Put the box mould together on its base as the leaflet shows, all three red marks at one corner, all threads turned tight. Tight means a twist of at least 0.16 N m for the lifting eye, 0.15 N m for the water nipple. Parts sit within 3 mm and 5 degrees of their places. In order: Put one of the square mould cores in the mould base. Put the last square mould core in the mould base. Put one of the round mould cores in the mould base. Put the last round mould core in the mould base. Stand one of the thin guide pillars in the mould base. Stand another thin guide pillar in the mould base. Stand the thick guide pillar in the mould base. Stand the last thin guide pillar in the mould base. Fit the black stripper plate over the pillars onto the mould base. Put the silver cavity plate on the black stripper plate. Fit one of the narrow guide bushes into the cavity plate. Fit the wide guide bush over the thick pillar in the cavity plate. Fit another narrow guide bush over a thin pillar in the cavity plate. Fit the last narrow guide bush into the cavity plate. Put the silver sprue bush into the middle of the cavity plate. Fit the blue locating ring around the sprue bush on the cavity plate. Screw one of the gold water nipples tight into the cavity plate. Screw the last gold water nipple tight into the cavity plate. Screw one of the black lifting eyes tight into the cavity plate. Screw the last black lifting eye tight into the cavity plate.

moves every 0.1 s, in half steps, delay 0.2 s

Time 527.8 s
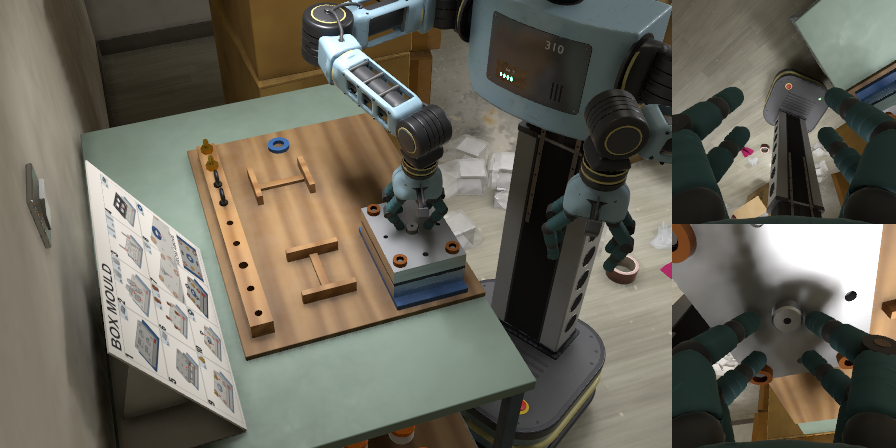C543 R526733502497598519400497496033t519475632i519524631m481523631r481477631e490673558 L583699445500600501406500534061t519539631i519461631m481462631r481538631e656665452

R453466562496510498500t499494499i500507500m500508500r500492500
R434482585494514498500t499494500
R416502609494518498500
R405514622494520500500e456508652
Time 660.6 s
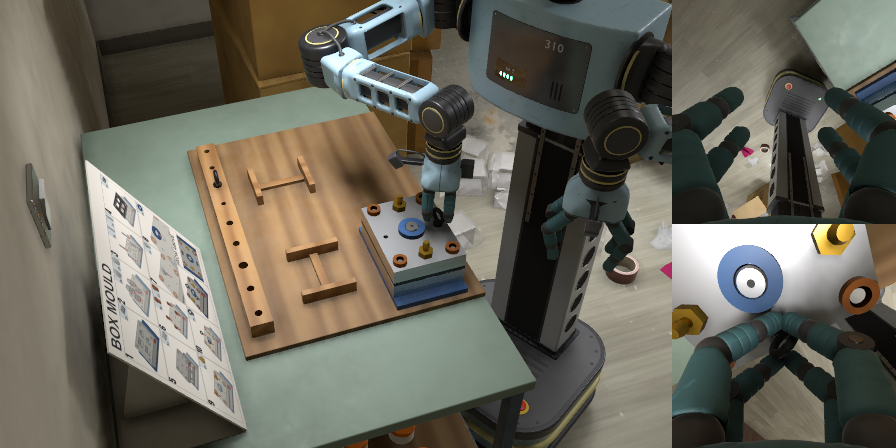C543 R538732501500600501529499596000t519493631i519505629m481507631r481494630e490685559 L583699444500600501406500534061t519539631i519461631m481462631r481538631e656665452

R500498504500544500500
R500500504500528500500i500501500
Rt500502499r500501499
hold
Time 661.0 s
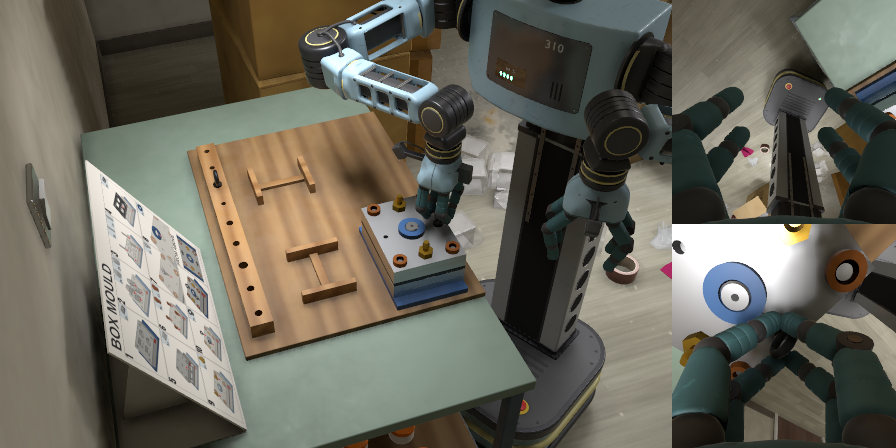C543 R538732501500600501553499585000t519492631i519504629m481507630r481495630e490685560 L583699444500600501406500534061t519539631i519461631m481462631r481538631e656665452

hold
hold
R500500504500486500500m500496499
R500500504500468500500t500502499i500502500
R500500504500450500500
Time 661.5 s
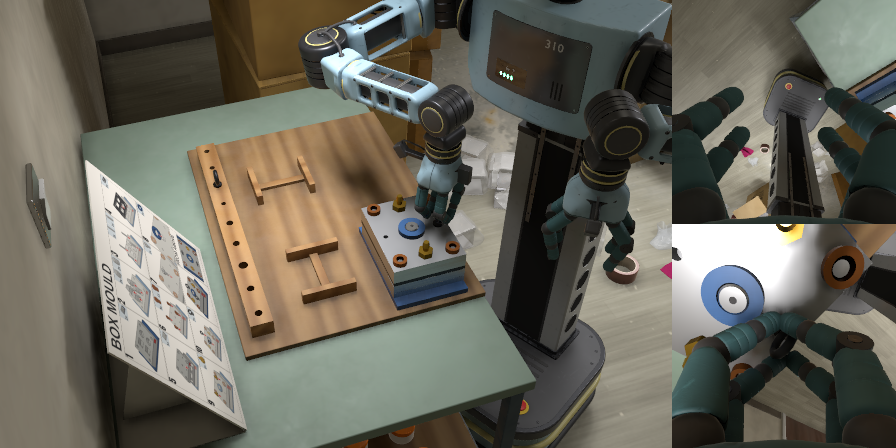C543 R538732501500600501553499585000t519491631i519504629m481508630r481495629e490686560 L583699444500600501406500534061t519539631i519461631m481462631r481538631e656665452

R500496502500444500500m500497498
R500484502498456500500
R500468502498474500500t500506497i500492496m500490494r500509495
R500460502t500498501i500504502m500502501r500496502
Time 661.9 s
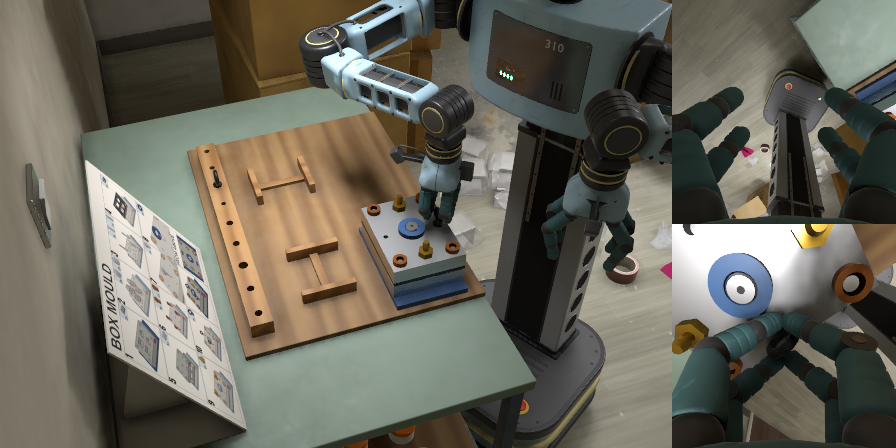C543 R538731501500600501528499596000t519492630i519507629m481507630r481494630e490685559 L583699445500600501406500534061t519539631i519461631m481462631r481538631e656665452

R498456504500496500500m500503502r500496502
R489450509500492500500t500497502m500504502
R473444514500484500500t500489501i500512501m500513501r500488501e485460517
R448452524500470500500t500488500i500512500m500513500r500488500e475462540
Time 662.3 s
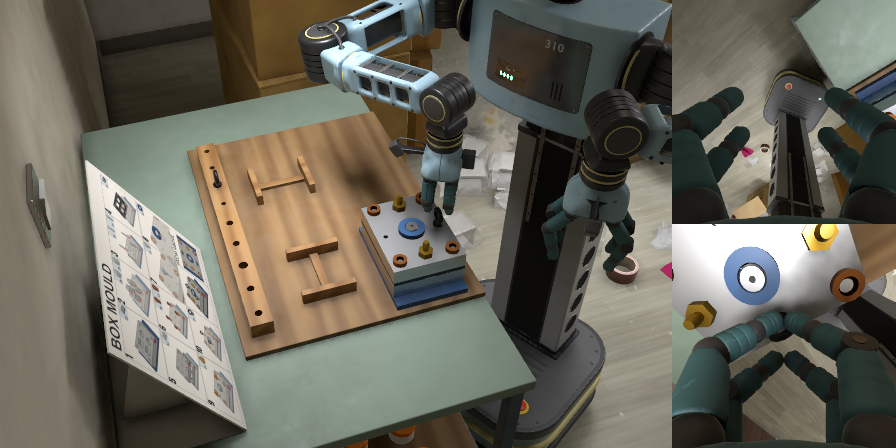C543 R538725501500600501523499597002t519491631i519510631m481509631r481491631e489682559 L583699445500600501406500534061t519539631i519461631m481462631r481538631e656665452

R423466536500456500500i500509500m500510500r500490500
R393486548500442500500t500496500m500504500r500496500
R374502556500430500500i500501500
R360512563500422500500t500501500i500499500m500499500
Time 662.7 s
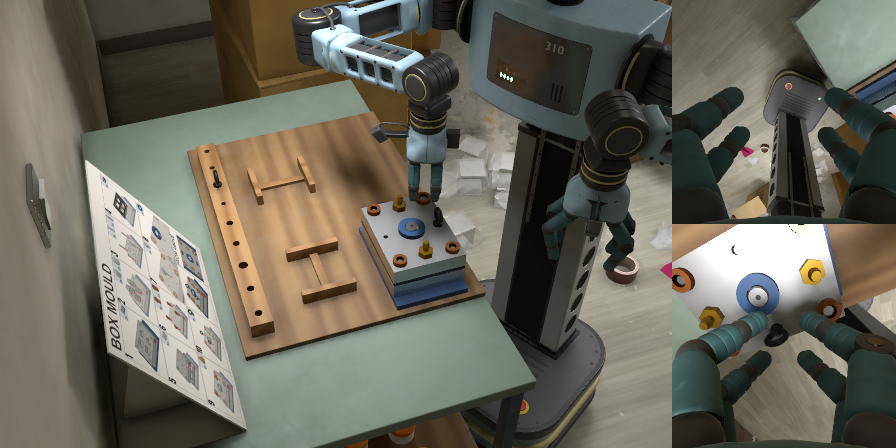C543 R527718506500600500502500600024t519479631i519520631m481520631r481480631e484677568 L583699444500600501406500534061t519539631i519461631m481462631r481538631e656666452

R357518565500418500500r500501500
R353520566500416502500t500501500
R353520566500416502500t500501500
R353520566500416502500t500501500m500499500
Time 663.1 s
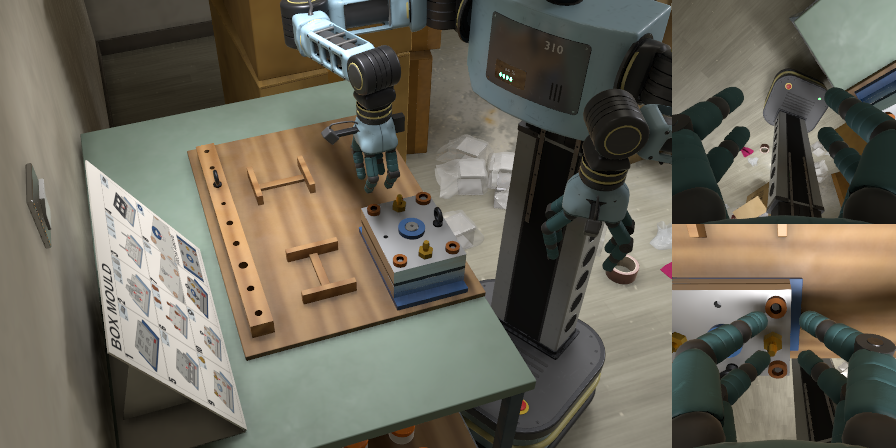C543 R504721515501600500458500591023t519480631i519519631m481519631r481481631e479679587 L583699445500600501406500534061t519539631i519461631m481462631r481538631e656666452

R355520565500416502500t500501500i500499500r500501500
R354520563500416502500t500501500
R354520563500414502500
R352520564500414502500
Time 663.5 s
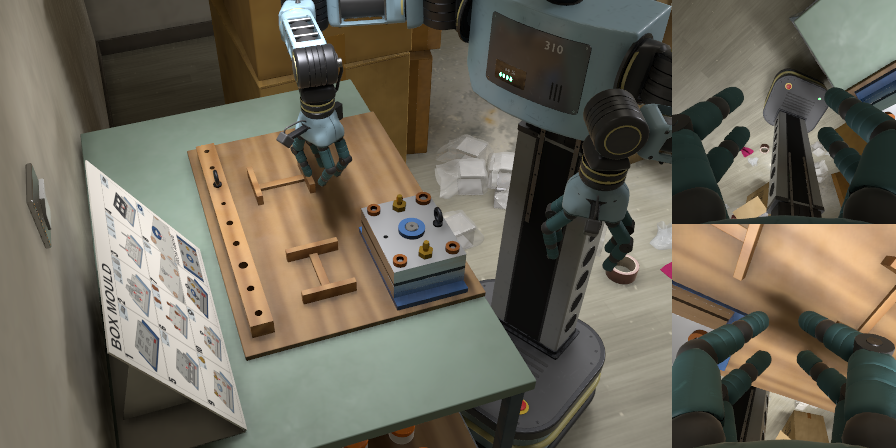C543 R480724525501600500422500562021t519481631i519519631m481519631r481481631e479680601 L583699445500600501406500534061t519539631i519461631m481462631r481538631e656666452

R353520566500416502500
R355520565498416502500
R356520563498418502500
R366524559500422502500e500496496
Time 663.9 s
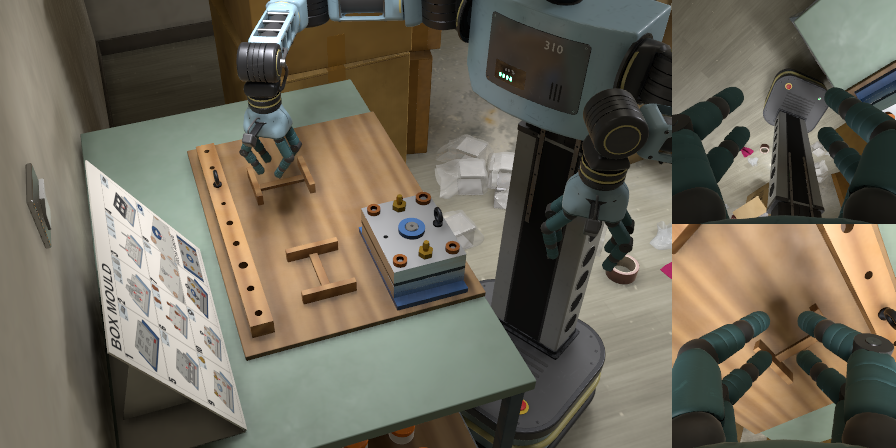C543 R456728535501600500402501520020t519482631i519518631m481519631r481482631e480681608 L583699445500600501406500534061t519539631i519461631m481462631r481538631e656666452

R380528551500430502500
R405528541500444502500
R432524529500458502500
R461516517
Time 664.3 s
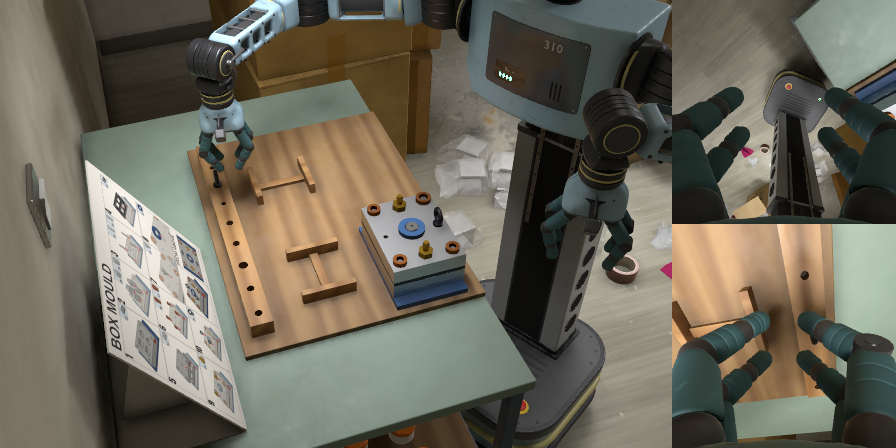C543 R436732544502600500402502480020t519482631i519518631m481519631r481482631e479681607 L582699445500600500406500534061t519539631i519461631m481462631r481538631e656665452

R483508507500488504500
hold
hold
hold
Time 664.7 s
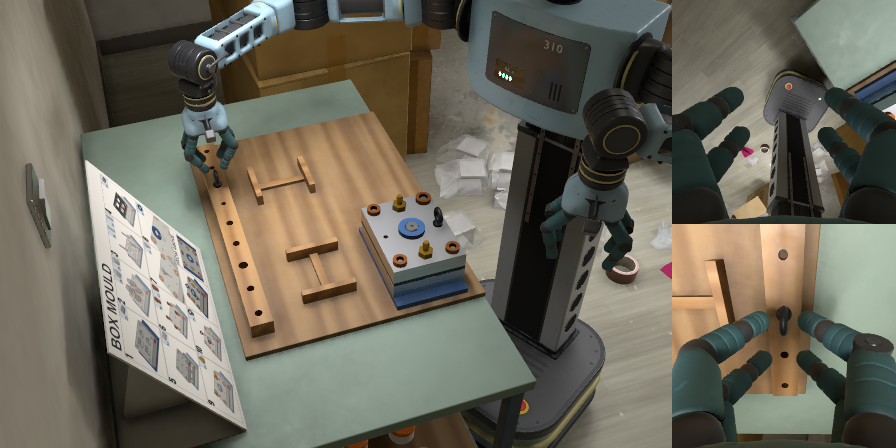C543 R431734546501600500405501469020t519482631i519518631m481519631r481482631e479681606 L582699445500600501406500534061t519539631i519461631m481462631r481538631e656665452

hold
hold
R504498500
hold
R504498500
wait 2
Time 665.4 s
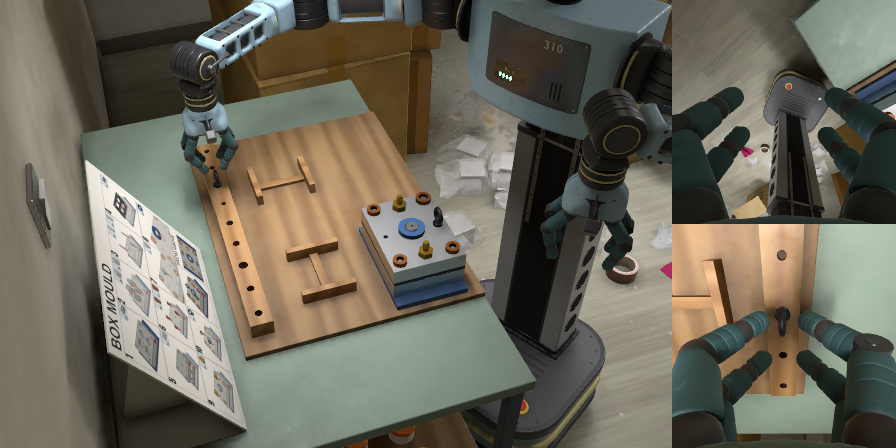C543 R431734546500600500405500469020t519482631i519518631m481519631r481482631e479681606 L583699445500600501406500534061t519539631i519461631m481462631r481538631e656665452

R504512502
R504528504500498500500
R504542504
R504546504
R502540502
